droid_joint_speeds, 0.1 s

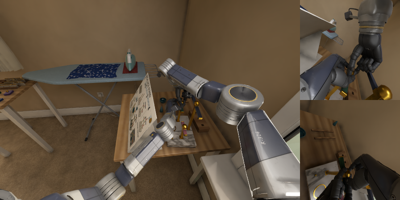R joints -2 96 -99 33 67 -102 75, 639 -145 931, -30 -13 -95, 61 -79 -9, 8, tips 12 30 124, 16 61 125, 7 45 63, -10 43 56, -22 42 51. L joints -22 32 -20 74 -41 -31 129, 636 -142 924, 56 -81 -19, -83 -55 -8, 6, tips 16 -35 124, 15 -68 124, 7 -45 63, -11 -43 56, -22 -42 51. Torso joints 491. Base. Head 4 39. Camera 120 5 1363, 77 6 -64, 7 -100 0

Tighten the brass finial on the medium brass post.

[0.00, 0.00, 0.00, 0.00, 0.00, 0.00, 0.00, 1.00, 0.000, 0.000, 0.000, 0.000, 0.000, 0.000, 0.000, 0.000, 0.000, 0.000, 0.000, 0.000, 0.000, 0.000, 0.000, 0.00, 0.00, 0.00, 0.00, 0.00, 0.00, 0.00, 1.00, 0.000, 0.000, 0.000, 0.000, 0.000, 0.000, 0.000, 0.000, 0.000, 0.000, 0.000, 0.000, 0.000, 0.000, 0.000, 0.000, 0.000, 0.000, 0.00, 0.00, 0.00]
